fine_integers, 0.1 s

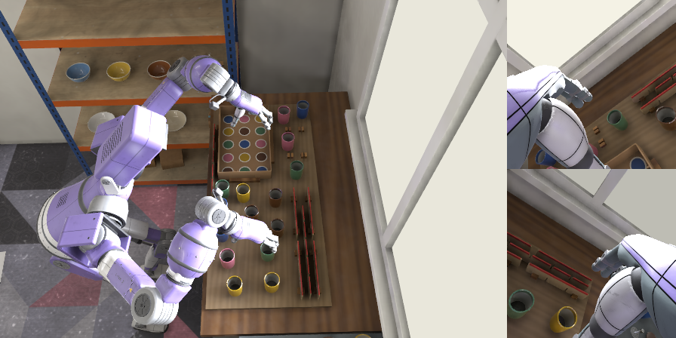R 555 -174 283, 0 0 -100, 100 0 0, 96, tips 15 -12 123, 21 106 124, 4 106 125, -13 107 122. L 521 223 341, 0 0 -100, -100 0 0, 96, tips 15 12 123, 23 -106 124, 6 -106 125, -10 -40 67. Base. Camera 612 -747 1506, -5 56 -83, 100 6 -2
55502,-17351,28252,22205,22200,-2,9600,1493,-1201,12307,2112,10562,12425,394,10631,12533,-1255,10666,12164,52069,22261,34102,22211,-22206,16,9600,1510,1231,12298,2318,-10555,12428,593,-10619,12530,-987,-3966,6680,0,0,0

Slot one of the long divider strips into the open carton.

55502,-17399,28253,22210,22205,9,9600,1492,-1200,12307,2112,10562,12425,393,10631,12533,-1256,10666,12164,52064,22214,34118,22221,-22211,3,9600,1505,1203,12307,2258,-10567,12423,550,-10620,12530,-989,-3965,6669,731,-2802,-173
